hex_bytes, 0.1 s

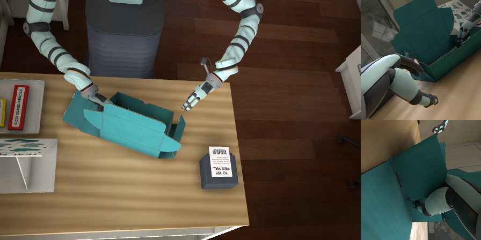R -44 1194 530, 9 78 -61, 94 -27 -21, 0, tips 12 35 103, 17 44 105, 7 45 106. L 254 1145 613, -46 86 -20, 39 40 83, 56, tips 13 -5 105, 18 -73 106, 3 -74 105. Base. Camera 1221, 18 89 42, 98 -19 0

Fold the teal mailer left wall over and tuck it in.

800800800800800800FFF8008008008008008008008008008C87E18317977DA8B94DC800800800800800800800800800800800800
